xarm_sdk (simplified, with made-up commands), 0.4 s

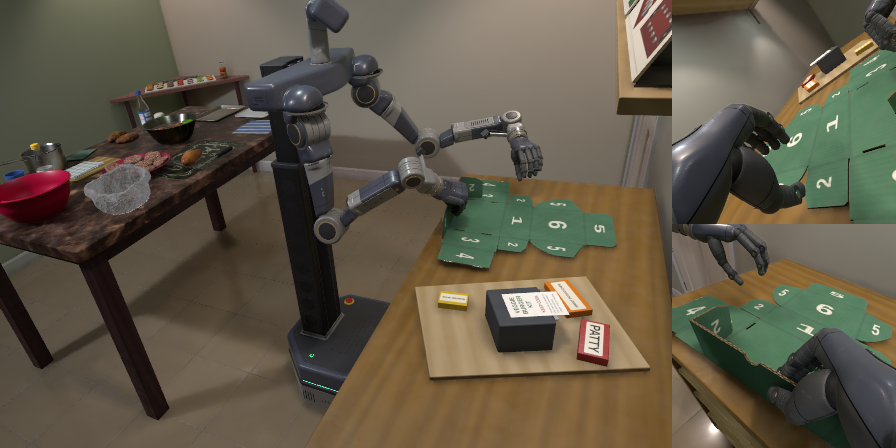R 462 -41 66, -10 50 -86, 94 32 7, 0, tips 19 36 123, 21 48 125, 5 45 124, -11 42 119, -28 49 110. L 631 179 82, 22 -51 -83, -35 76 -55, 50, tips 15 -14 124, 21 -79 125, 4 -80 125, -12 -80 122, -27 -82 109. Base. Camera 780 -1333 752, -44 76 -48, 89 44 -11
right.set_servo_cartesian([462.3, -40.9, 66.4, 175.1, -30.1, 111.3])
right.set_gripper_position(0)
right.move_thumb(19.3, 36.0, 122.9)
right.move_index(21.1, 48.5, 124.8)
right.move_middle(4.8, 45.0, 123.6)
right.move_ring(-11.2, 41.9, 119.2)
right.move_little(-27.7, 49.0, 109.6)
left.set_servo_cartesian([631.3, 179.5, 81.9, -146.4, -0.6, -155.7])
left.set_gripper_position(440)
left.move_thumb(15.3, -14.4, 124.0)
left.move_index(20.8, -78.6, 125.0)
left.move_middle(4.2, -79.5, 124.9)
left.move_ring(-12.4, -79.8, 121.6)
left.move_little(-27.4, -81.9, 109.2)
base.move(0.0, 0.0, 0.0)

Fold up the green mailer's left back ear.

right.set_servo_cartesian([460.8, -41.5, 91.9, 175.2, -30.0, 111.3])
right.move_thumb(21.1, 71.4, 103.2)
right.move_index(18.4, 27.7, 113.5)
right.move_middle(5.0, 37.5, 119.4)
right.move_ring(-11.1, 41.7, 119.1)
right.move_little(-27.5, 48.8, 109.6)
left.set_servo_cartesian([646.7, 170.3, 32.9, -146.8, -0.4, -155.0])
left.set_gripper_position(443)
left.move_thumb(16.0, -14.8, 123.9)
left.move_index(20.8, -78.8, 125.0)
left.move_middle(4.2, -79.7, 124.9)
left.move_ring(-12.4, -79.4, 121.6)
left.move_little(-27.3, -81.8, 109.3)
base.move(-0.1, 0.0, 0.0)
